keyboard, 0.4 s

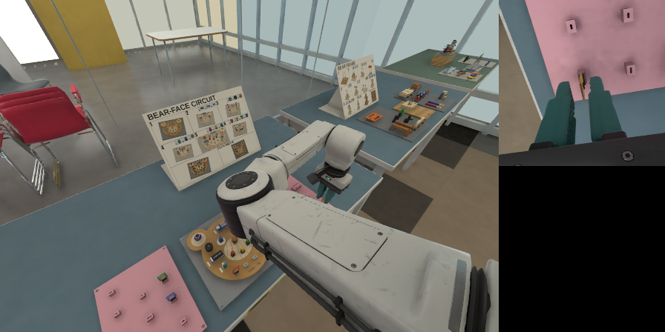R 253 526 422, 0 100 0, -63 0 78, 19. Base. Camera 585, 0 67 74, 100 0 0

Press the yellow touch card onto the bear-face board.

> f6
